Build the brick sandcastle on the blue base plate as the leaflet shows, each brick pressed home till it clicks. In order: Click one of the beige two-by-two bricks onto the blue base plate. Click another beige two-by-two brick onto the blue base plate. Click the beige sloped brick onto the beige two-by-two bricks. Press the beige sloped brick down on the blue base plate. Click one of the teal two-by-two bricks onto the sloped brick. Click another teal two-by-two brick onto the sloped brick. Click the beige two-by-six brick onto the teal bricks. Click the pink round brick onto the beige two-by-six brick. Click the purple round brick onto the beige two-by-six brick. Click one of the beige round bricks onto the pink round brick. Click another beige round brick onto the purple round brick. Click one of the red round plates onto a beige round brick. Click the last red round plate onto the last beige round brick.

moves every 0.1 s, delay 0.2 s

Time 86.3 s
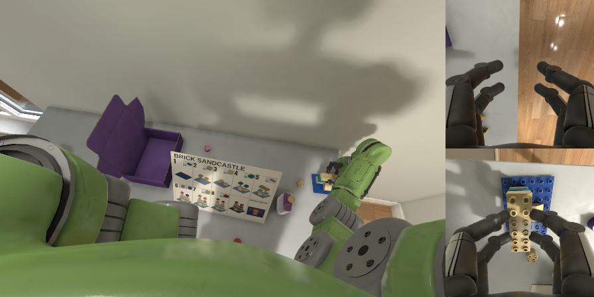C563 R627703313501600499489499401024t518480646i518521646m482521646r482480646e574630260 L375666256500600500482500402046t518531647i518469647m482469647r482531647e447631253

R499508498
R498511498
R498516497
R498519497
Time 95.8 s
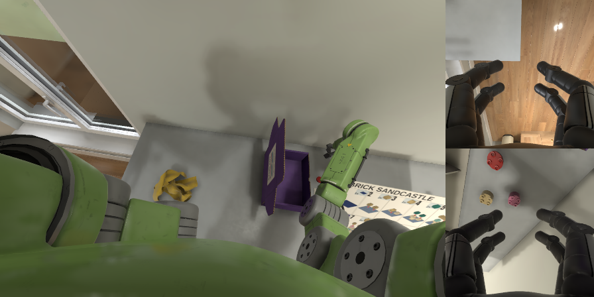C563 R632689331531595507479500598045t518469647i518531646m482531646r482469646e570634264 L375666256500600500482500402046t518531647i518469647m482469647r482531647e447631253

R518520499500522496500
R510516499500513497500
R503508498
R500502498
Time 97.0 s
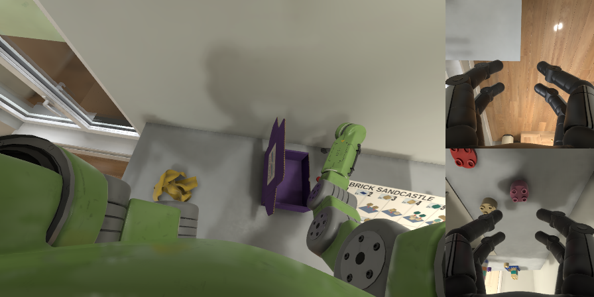C563 R641705330538592491521501598045t518469647i518531646m482531646r482469646e575631273 L375666256500600500482500402046t518531647i518469647m482469647r482531647e447631253

R499514499
R499507499
hold
hold
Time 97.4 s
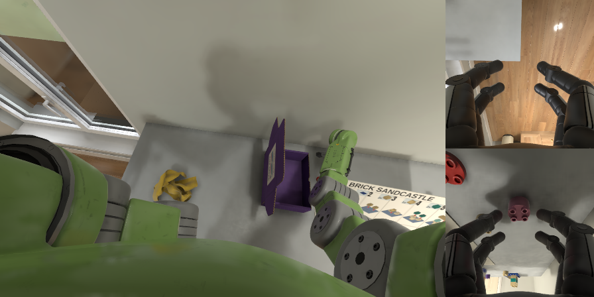C563 R641714330538592491521500598045t518469647i518531646m482531646r482469646e576630275 L375666256500600500482500402046t518531647i518469647m482469647r482531647e447631253

R500499499t500503500i500498500m500498500r500503500
Rt500509500i500492500m500492500r500508500
Rt500512500i500488500m500488500r500512500
Rt500512500i500488500m500488500r500512500
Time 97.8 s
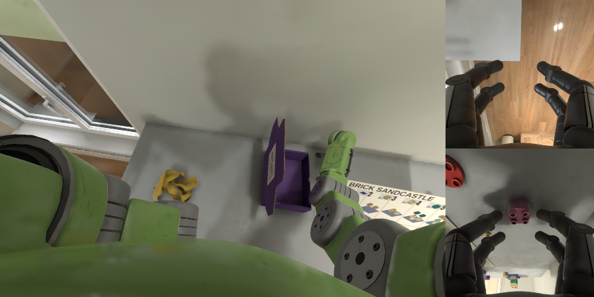C563 R641714330538592492521500598040t518472647i518529646m482529646r482472646e576631275 L375666256500600500482500402046t518531647i518469647m482469647r482531647e447631253

Rt500505500i500490500m500490500r500510500
Rt500500499i500501499m500495500r500505500
Rt500504499i500496499m500499500r500501500
Rt500517494i500479492m500484493r500516493
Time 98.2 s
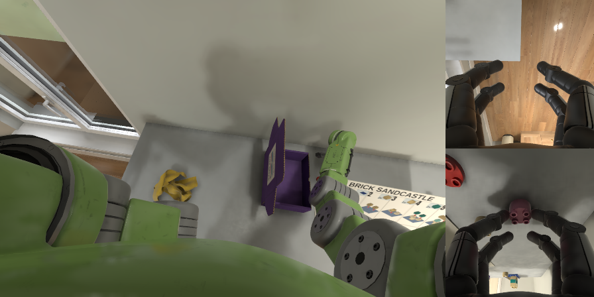C563 R641714330538592492521500598028t518478648i518523648m482516646r482484647e576631275 L375666256500600500482500402046t518531647i518469647m482469647r482531647e447631253

Rt500529487i500462481m500468482r500532481
Rt500535480i500452470m500461472r500540472
Rt500533481i500453471m500471479r500529479
Rt500532482m500472481r500528481
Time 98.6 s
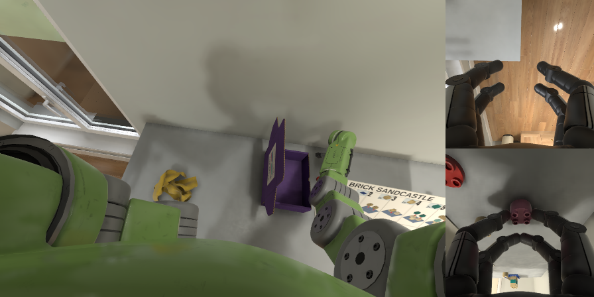C563 R641714330538592492521500598024t518482646i518523647m482505641r482495641e576631275 L375666256500600500482500402046t518531647i518469647m482469647r482531647e447631253

Rt500532483i500452471r500529481
Rt500533482i500451470m500471481r500529480
hold
R500498499i500452471
R500491499
R500483499t501532483i500453472m500472481r500528481
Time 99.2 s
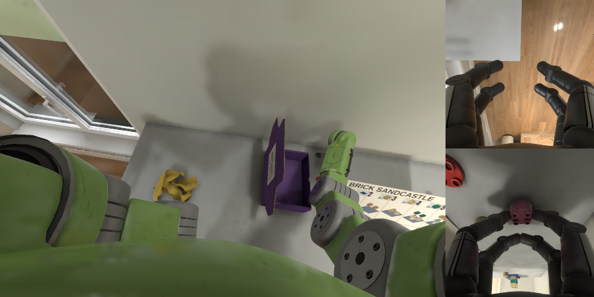C563 R641714330538592492521500598024t518483646i518523647m482505641r482496641e576631274 L375666256500600500482500402046t518531647i518469647m482469647r482531647e447631253

R500472499501499500500
R500464498
R500464497500498500500
R500469495500498500500
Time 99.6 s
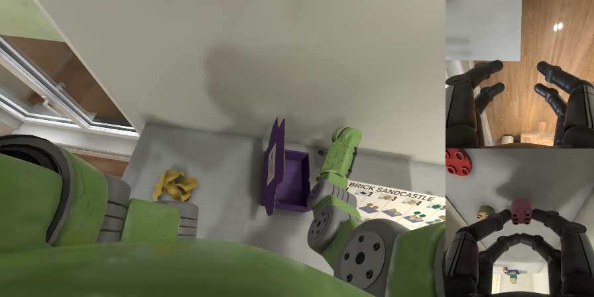C563 R641703329538592493520499598024t519483646i518523647m482505641r482496641e574632271 L375666256500600500482500402046t518531647i518469647m482469647r482531647e447631253

R501473491500498500500t499531484i500453473m500473482r500527482
R502475488
R502481488
R502487491500500500500
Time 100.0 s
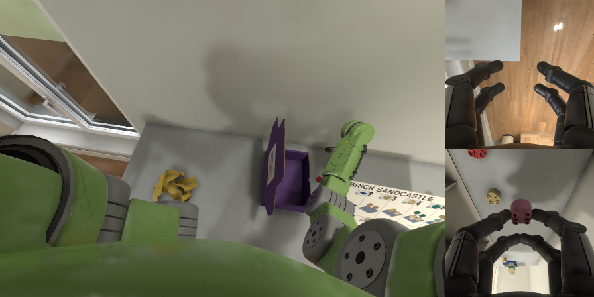C563 R641691326538592495517498599024t518482646i518523647m482505641r482495641e572633267 L375666256500600500482500402046t518531647i518469647m482469647r482531647e447631253

R501493496
hold
hold
R500500499
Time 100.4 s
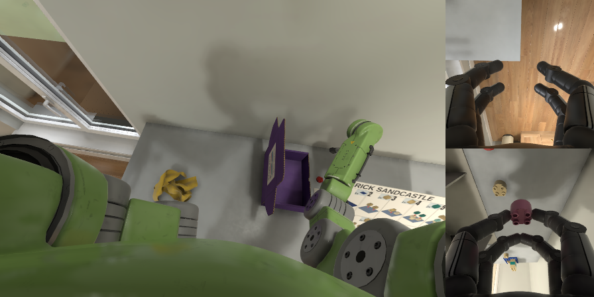C563 R642688325538592495517498599024t518482646i518523647m482505641r482495641e572633266 L375666256500600500482500402046t518531647i518469647m482469647r482531647e447631253

hold
hold
R500499498
hold
hold
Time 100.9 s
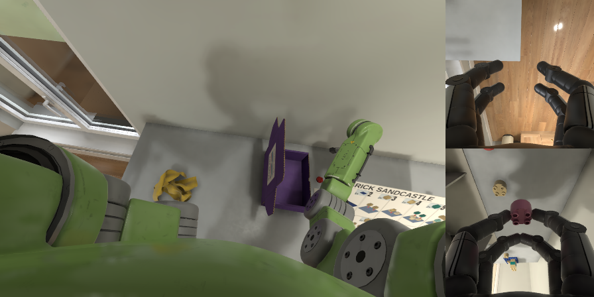C563 R642688324538592495517499599024t518482646i518523647m482505641r482495641e572633265 L375666256500600500482500402046t518531647i518469647m482469647r482531647e447631253

hold
B500499500
B500494500
B499488500
B499481500
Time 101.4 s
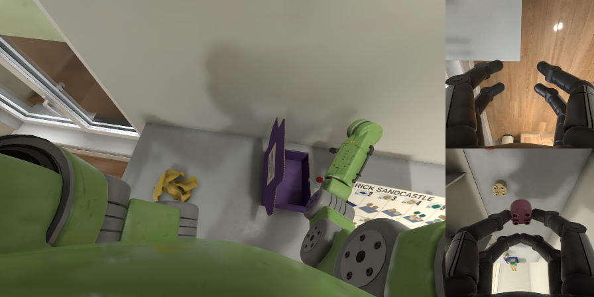C563 R642688324538592495517499599024t518482646i518523647m482505641r482495641e573633265 L376667256500600500482500402046t518531647i518469647m482469647r482531647e448631253

B498474500
B498468501
B497462501
B497457500
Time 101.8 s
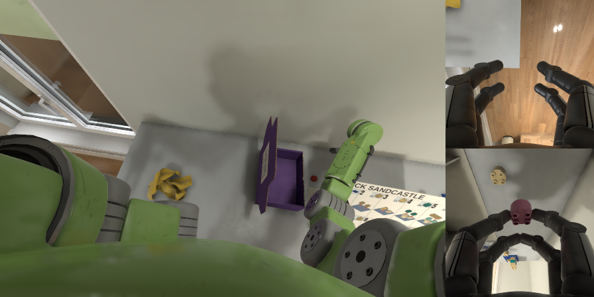C563 R642688324538592495517499599024t518482646i518523647m482505641r482495641e573633265 L376667256500600500482500402046t518531647i518469647m482469647r482531647e448630253

B497452500
B497449501
R501500499 B497444501
B496441501
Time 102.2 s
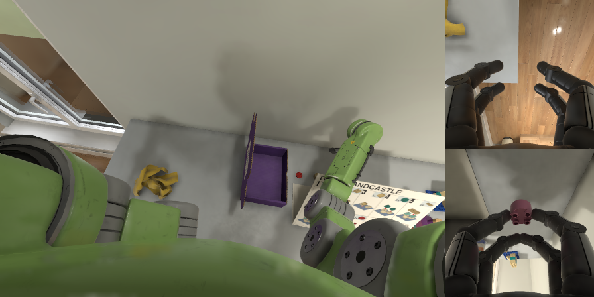C563 R642688324538592495517499599024t518482646i518523647m482505641r482495641e573633265 L375667256500600500482500402046t518531647i518469647m482469647r482531647e448631253

B496437500
B496435500
B496434501
B496434501
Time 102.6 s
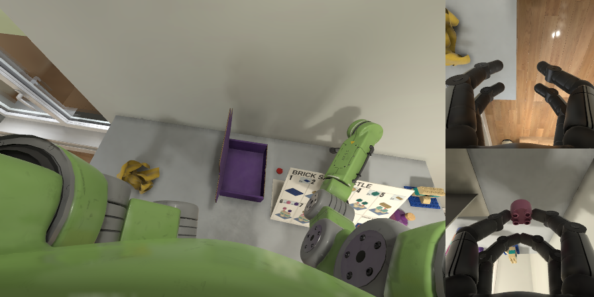C563 R642688324538592495517498599024t518482646i518523647m482505641r482495641e573633265 L375666256500600500482500402046t518531647i518469647m482469647r482531647e448631253

B495432501
B495433501
B496435501
B496437500
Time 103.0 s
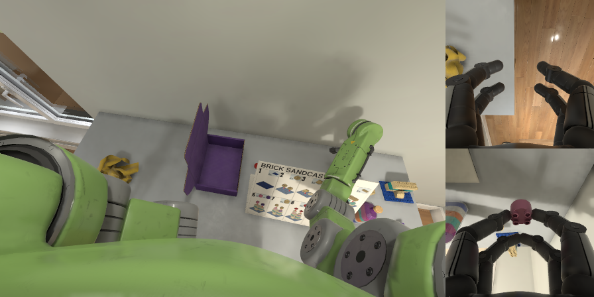C563 R642688324538592495517499599024t518482646i518523647m482505641r482495641e572633265 L375666256500600500482500402046t518531647i518469647m482469647r482531647e447631253

Rt501530484 B496438500
B496441501
B497445501
Ri500453472 B497450501
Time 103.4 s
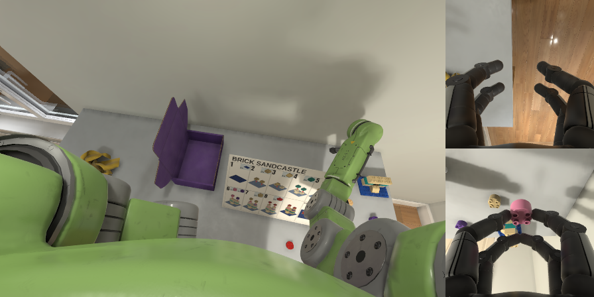C563 R642688324538592495517499599024t519482646i518523647m482505641r482495641e572633266 L375666256500600500482500402046t518531647i518469647m482469647r482531647e447631253

B497454500
B497459500
B498465500
B498471501
